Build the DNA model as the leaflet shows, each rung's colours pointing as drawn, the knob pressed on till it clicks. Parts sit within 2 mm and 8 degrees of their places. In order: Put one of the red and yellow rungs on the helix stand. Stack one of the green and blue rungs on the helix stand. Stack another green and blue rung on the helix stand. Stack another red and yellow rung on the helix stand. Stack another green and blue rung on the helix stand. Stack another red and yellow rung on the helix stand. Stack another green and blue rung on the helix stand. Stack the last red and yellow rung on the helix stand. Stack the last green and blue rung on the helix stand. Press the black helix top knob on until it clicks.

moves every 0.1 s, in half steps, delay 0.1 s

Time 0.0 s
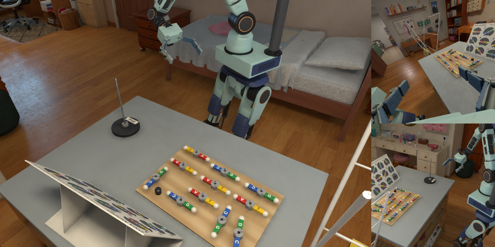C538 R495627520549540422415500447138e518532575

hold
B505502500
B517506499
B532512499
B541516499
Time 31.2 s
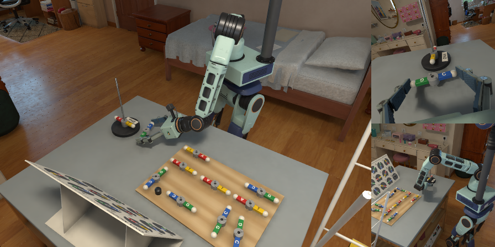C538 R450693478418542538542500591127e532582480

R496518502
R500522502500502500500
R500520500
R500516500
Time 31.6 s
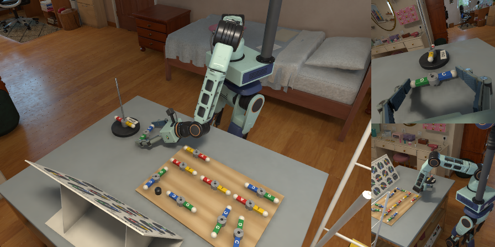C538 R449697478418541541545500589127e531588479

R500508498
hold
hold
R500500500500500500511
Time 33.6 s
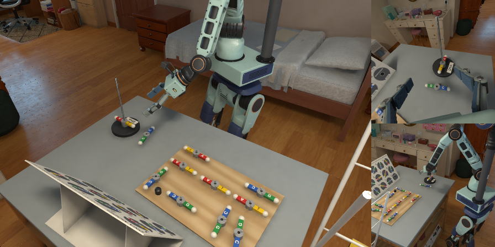C538 R455656480425566501502500600114e536537512

R502424510502470480460
R502426512502470482460
R502428514504470486460
R500434518504470488463
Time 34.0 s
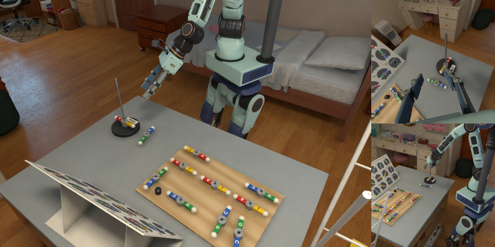C538 R456638483438577484476500597048e538522543

R502462524504468490500
R503500534504464492500
R503540532504464494500
R500566524504464496500
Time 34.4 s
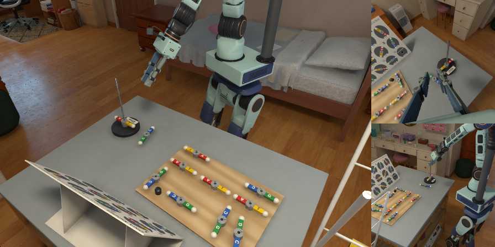C538 R456635488448581473454500589026e540520553

R500584518504464496500
R502592516504464498500e431520469
R504598514504462498500e417528464
R502598512502462498500e413536454
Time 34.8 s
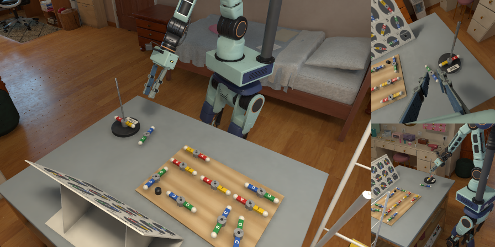C538 R457653492459583462432500573026e529523548

R502598508502464498500e411546452
R500590506504470498500e415550458
R498580504506474498500e427548465
R498566500506478496500e441544471
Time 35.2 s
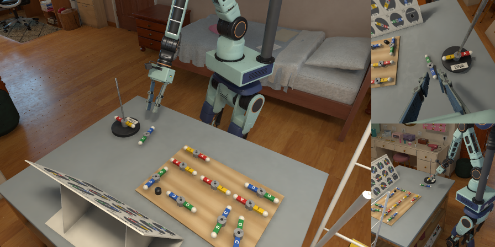C538 R457674493471584455416500554026e510532538

R498554496506482496500e454538479
R496540494504486498500
R496524494504492500500
hold
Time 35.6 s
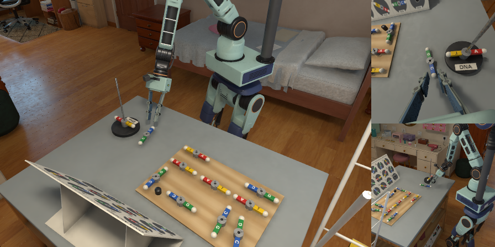C538 R456685492479586454409500542026e499541533

R500500498500500500500
hold
hold
R498506494
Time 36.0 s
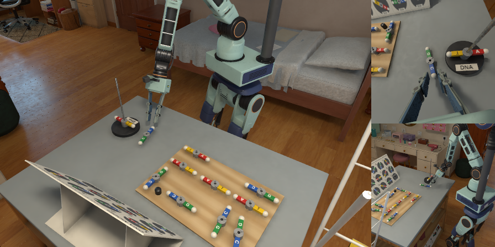C538 R456685492479587455409500542026e498542533

R496518484
R496526478
R494528480
R494526486
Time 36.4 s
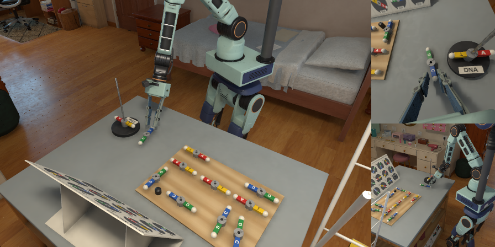C538 R455690488479587455409500542026e496545529

R494522488
R494516490
R496514494
R498508496
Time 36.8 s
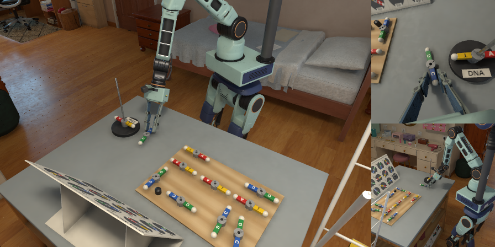C538 R454694486479587455409500542026e494549525

hold
hold
R500500502500500500474
hold
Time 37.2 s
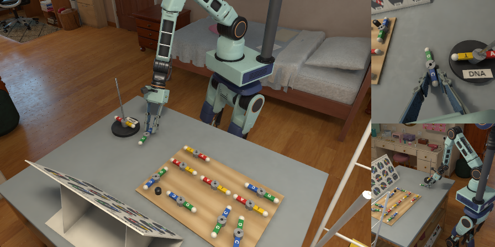C538 R454695486479587455409500542026e494550525

R500500500
hold
hold
hold
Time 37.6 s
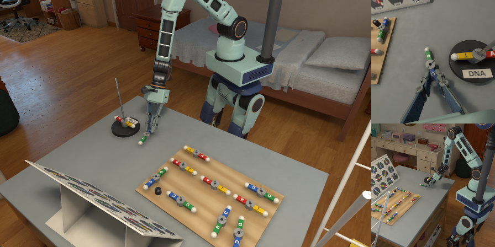C538 R454695486479587455409500542015e494550525

R500496500
R500478500
R500458500500502500500
R500440500500510500500
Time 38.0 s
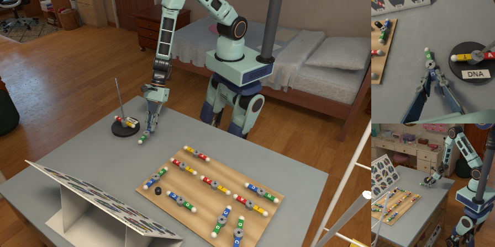C538 R453690486479587455410500543015e496546527

R500426500500518500500
R496418498500528500500
R492414496500534500500
R490414494500536500500
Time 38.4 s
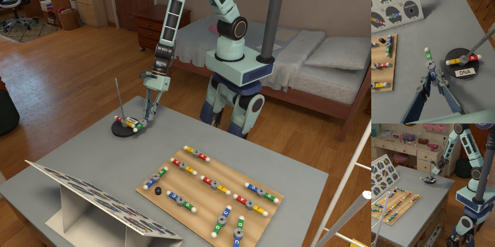C538 R453675486471587459418500557015e505537533

R490422494500536498500
R486424494498536500500
R484426494498536500500
R488430492500536500500
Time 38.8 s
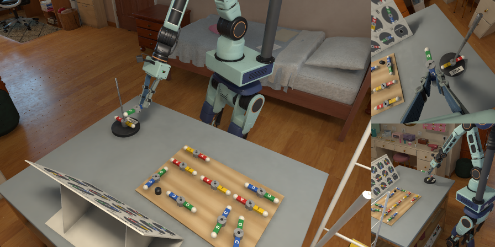C538 R450655484460586469439500580015e518527545

R486430494500536500500
R486430494500536500500
R486428496500536500500
R484426494500536500500
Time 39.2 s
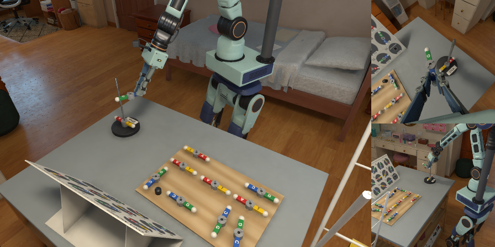C538 R447641483454587480461500592015e523524548

R480426494500534500500
R466438501500532500500
R454454507500528502500
R450474511500524502500
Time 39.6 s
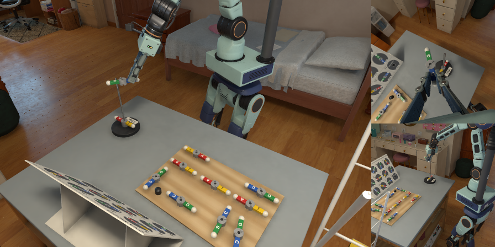C538 R442627483451587493485500599015e526523548

R452488511500520502500
R460498511500516502500
R470504509500512500500e488508484
R484502504
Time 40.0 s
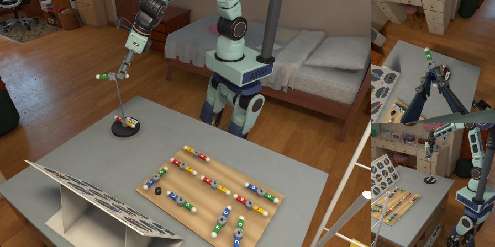C538 R432624485450587500500500600015e521526545

R496500500500502502500
hold
R500500502
hold
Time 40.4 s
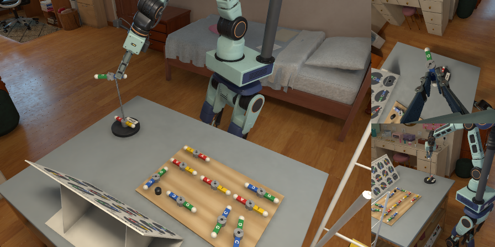C538 R431625486450586501501500600015e520526543

hold
R504500506
R508502518
R509502528
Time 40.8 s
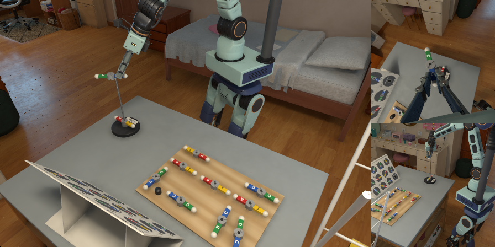C538 R432625487450586501501500600015e521526544

R511504530
R508504522
R506506512
R502508506
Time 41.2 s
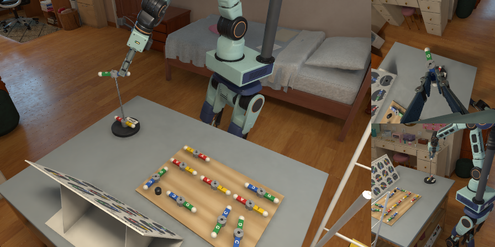C538 R433626492450586500501500600015e524524547

R500510502
R500512500
R500514500
R500516500
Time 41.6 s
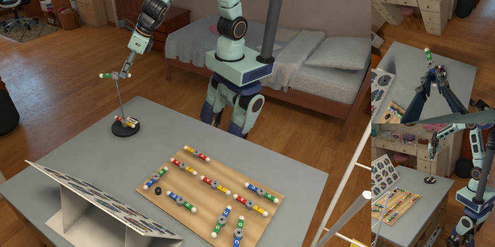C538 R434628493450586501501500600015e523525546

R500518500
R502512500
hold
R500500500
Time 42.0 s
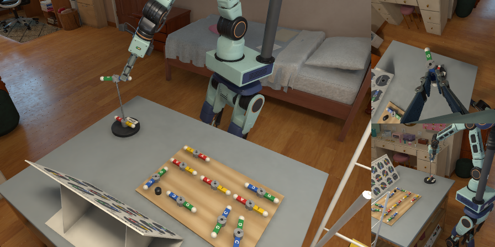C538 R434631493450586501501500600015e522525545

hold
hold
R500512500
R500530500
R500552498
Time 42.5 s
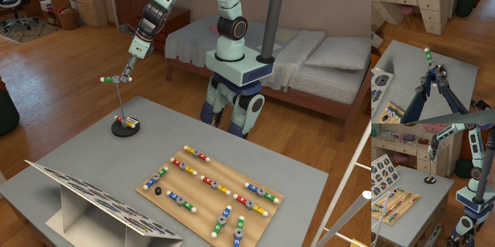C538 R434634493450586501501500600015e521526544

R500572500
R502580500
R502582500
R502578498
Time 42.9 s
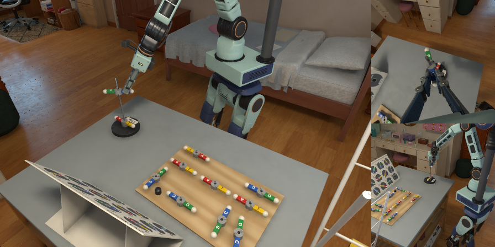C538 R434649493450586501502500600015e516529539

R502574498
R502568500
R502562500
R502556498
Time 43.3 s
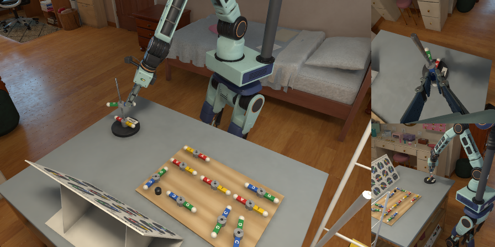C538 R433665493449586501502500600015e511535529

R502550498500498498500
R502544498
R502538498
R502532498
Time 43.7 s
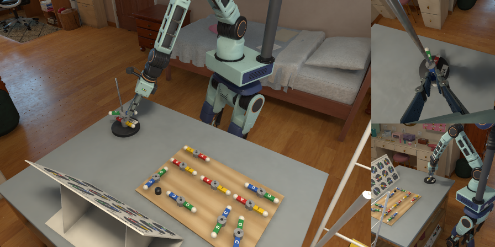C538 R433676493450587501501500600015e509541521

R502528498e505520470
R502522498e505516474
R502516498e504512480
R502510498
